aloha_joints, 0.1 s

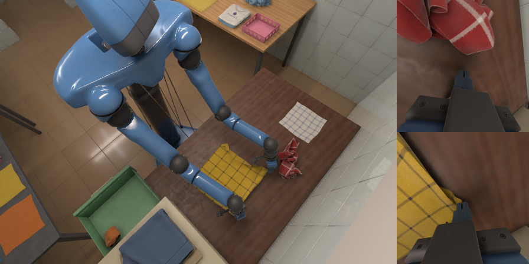R joints -10 47 45 -2 -82 -62, 719 -106 32, 18 0 -98, 94 -29 17, 2. L joints 2 32 71 10 -81 44, 699 204 32, 36 -15 -92, 66 -66 36, 2. Torso joints 614. Base. Camera 686 -232 1232, -35 24 -90, 70 71 -8
[0.041, 0.551, 1.231, 0.167, -1.421, 0.775, 0.02, -0.182, 0.817, 0.792, -0.033, -1.429, -1.088, 0.02, 0.614, 0.000, 0.000, 0.000]

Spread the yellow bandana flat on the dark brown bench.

[0.042, 0.542, 1.225, 0.167, -1.393, 0.795, 0.00, -0.181, 0.824, 0.760, -0.037, -1.403, -1.070, 0.00, 0.614, 0.000, 0.000, 0.000]
